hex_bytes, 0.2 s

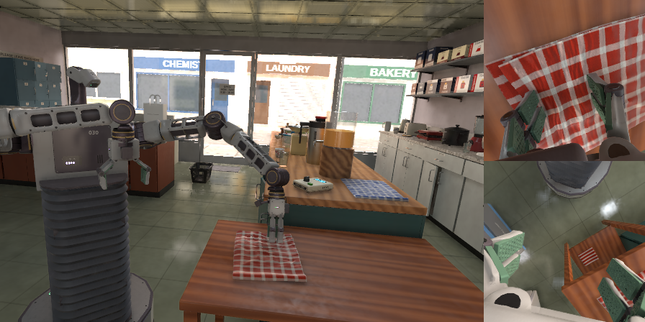R -358 286 886, 0 100 0, 83 0 56, 112. L 154 516 1040, 0 97 -24, -2 -24 -97, 76. Camera 1295, 1 21 98, 100 -5 0

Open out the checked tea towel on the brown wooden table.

800800800800800800002803872814800800800524
